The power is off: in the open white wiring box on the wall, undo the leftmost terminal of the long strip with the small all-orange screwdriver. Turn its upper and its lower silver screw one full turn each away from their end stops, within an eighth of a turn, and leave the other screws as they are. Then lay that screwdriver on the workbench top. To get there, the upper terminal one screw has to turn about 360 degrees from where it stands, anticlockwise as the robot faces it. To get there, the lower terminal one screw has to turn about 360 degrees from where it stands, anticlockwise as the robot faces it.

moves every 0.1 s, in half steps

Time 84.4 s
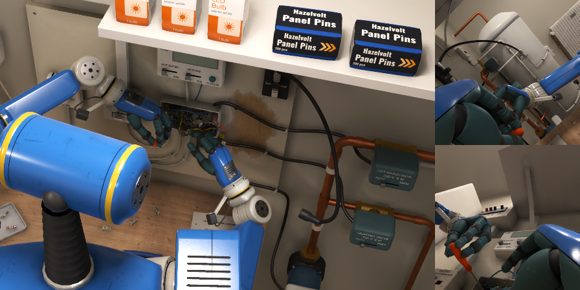C545 R505805554428500569500400500015t515526624i515567625m506544574e526837443 L484801548533594492408534519005t515464625i524445626m506443625e388774503

hold
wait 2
L499498497500502500500
hold
hold
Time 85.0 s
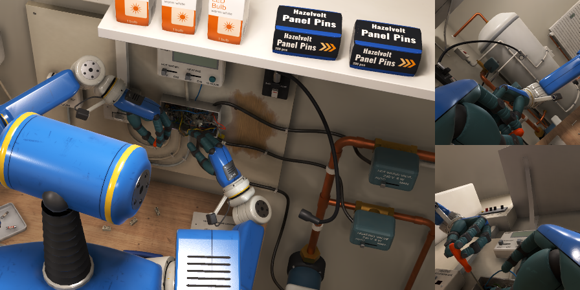C545 R505805554428500569500400500015t515526624i515567625m506544574e526837443 L484801548533594492408534519005t515465625i524445626m506443625e389774503

L499496497500496500500
L499496497497492501500
L497496497495488502500
L499496497493488501500
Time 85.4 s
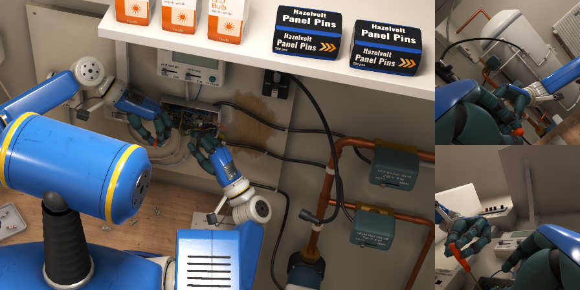C545 R505805554428500569500400500015t515526624i515567625m506544574e526837443 L484801548533594492407534515005t515465625i524445626m506443625e387774503

L499496497494490500500
L501498498496492500500
L499498497
hold
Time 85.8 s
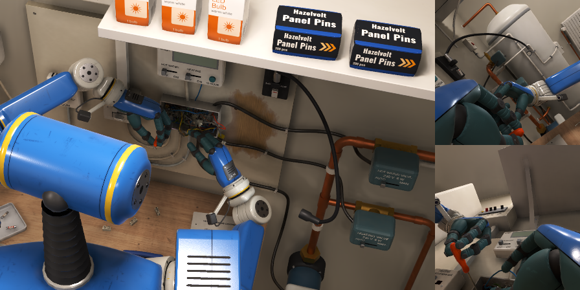C545 R505805554428500569500400500015t515526624i515567625m506544574e526837443 L484801548533594490406534508005t515465625i524445626m506443625e386774502

hold
hold
L500496500
L501496503
L500496504
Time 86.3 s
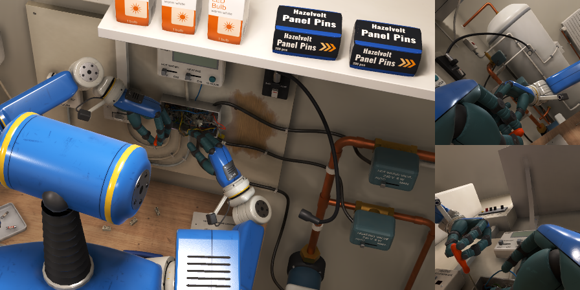C545 R505805554428500569500400500015t515526624i515567625m506544574e526837443 L484800549533594490406534508005t515465625i524445626m506443625e387774502

L500498504
hold
L501496503
hold
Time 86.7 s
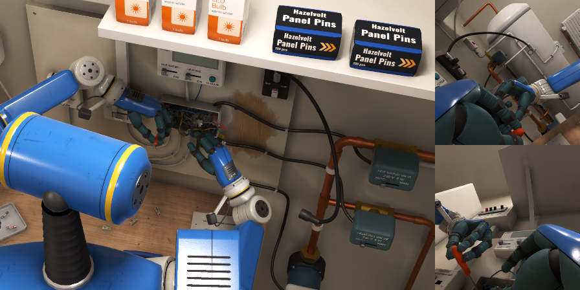C545 R505805554428500569500400500015t515526624i515567625m506544574e526837443 L484800550533594490406534508005t515465625i524445626m506443625e388773503

L501496503
hold
L499496502
L499496504
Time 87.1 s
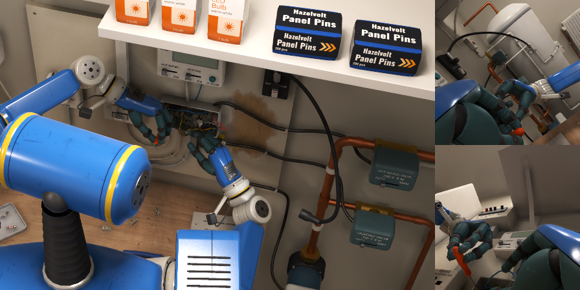C545 R505805553428499569500400500015t515526624i515567625m506544574e526837443 L484800550533594490406534508006t516465625i524445626m506443625e389773503

L499498497
L499498497
hold
hold
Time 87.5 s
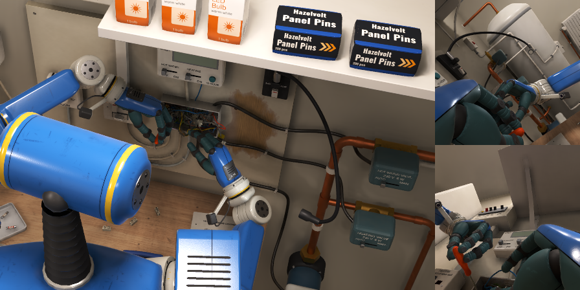C545 R505805554428500569500400500015t515526624i515567625m506544574e526837443 L484800550533594490406534508006t516465625i524445626m506443625e388773503

hold
hold
R496496499501496503500t500502500i500498500
R493496501501490503500t500504499i501496499 L498498499
R490496504502484505500t501511497i502489497m500500498
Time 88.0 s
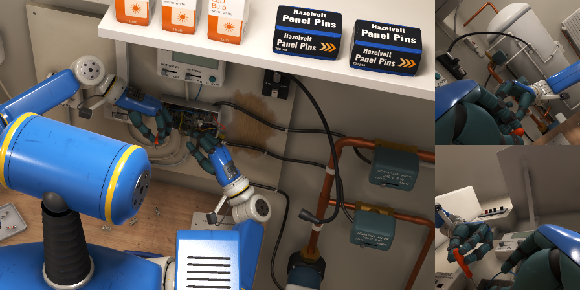C545 R504805554425498566502400499010t516528624i516564625m506544574e526836444 L484800550533594490406534508006t515465625i524445626m506443625e388773503

R487496506504478506500t500504499i500496499m500500499 L500498500
R484496507505474509500t501508498i501492498m500500498
R482494508504472510500t501512497i502488496m500500497
R480494507504470510500t499495502i499506502m500500502
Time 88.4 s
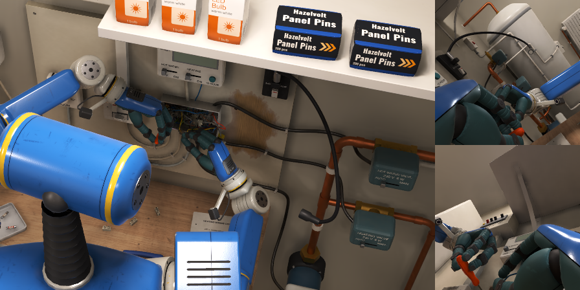C545 R501804555416492554507400497000t517538622i517555622m506544572e527833452 L484800550533594490406534508006t516465625i524445626m506443625e389773503

R477496508504468510500m500500502
R477496508505468509500
R477494510505470509500m500500501
R472492510502478505500 Lt499482493i499508497
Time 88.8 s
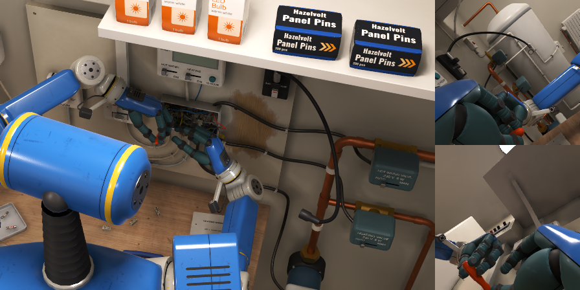C545 R496804556408485535515401496010t515529624i516565626m506544574e527827464 L484800550533594490406534508006t516465625i524445626m506443625e389773503

R463490511500486504500t500499500
R462490508
R467492506
R477494504
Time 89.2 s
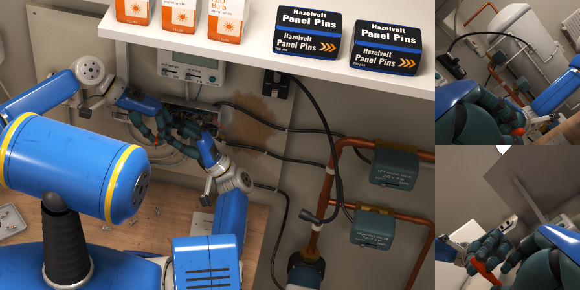C545 R489802558406483529517402497011t515529624i515565626m506543574e524824468 L484800550533594490406534508005t515465625i525446626m506443625e389773503

R486496503
R493496501
hold
hold
hold
